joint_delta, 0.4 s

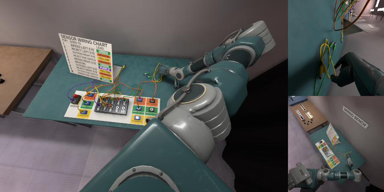R joints 42 90 -105 94 100 33 -72, 386 -545 55, 52 -57 -64, 74 67 1, 11, tips 15 28 124, 15 66 126, 6 43 74, -10 40 66, -22 39 60. Torso joints 855. Base. Head -44 64. Camera 96 -50 695, 32 -30 -90, -70 -72 0

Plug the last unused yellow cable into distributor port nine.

R499493500490498503510501t500500500i500500500m500500500r500500499l500500500 B500500500 E500500
